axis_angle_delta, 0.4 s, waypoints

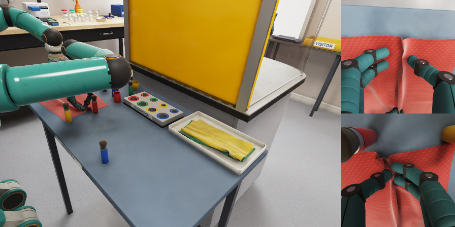R 418 -49 16, -2 -1 -100, -100 4 2, 0, tips 0 -17 144, 12 -2 146, -12 0 144. L 424 129 26, 0 -1 -100, 100 -3 0, 29, tips 0 23 145, 12 -22 146, -12 -23 146. Base. Camera 82 -841 470, 65 57 -50, 69 -72 7

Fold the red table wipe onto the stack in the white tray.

right position: -0.1 0.0 -0.2; rotation: 0.03 0.97 0.23 0.3; thumb: 0.0 0.5 -0.1; index: 0.0 -0.4 -0.1; middle: 0.0 -0.1 -0.1
left position: 0.0 0.0 -0.6; rotation: 0.16 0.88 0.44 0.1; gripper: 3.0; thumb: 0.0 0.0 0.0; index: 0.0 -0.1 0.0; middle: 0.0 -0.1 0.0
base: 0.0 0.0 0.0
